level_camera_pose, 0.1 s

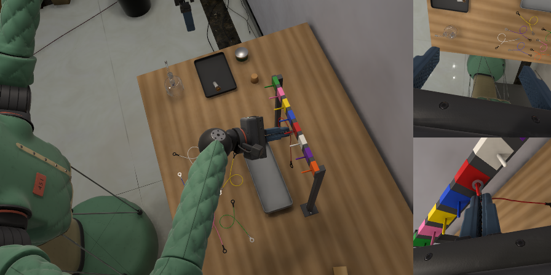R 77 1009 514, 88 36 30, 4 59 -81, 3. L -160 781 776, 0 100 0, 18 0 -98, 110. Camera 2136, -12 89 45, 99 14 0
R519752379588536530504559419003 L460695444500600500518500402110

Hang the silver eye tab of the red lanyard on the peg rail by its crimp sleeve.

R519752379588536530504559419000
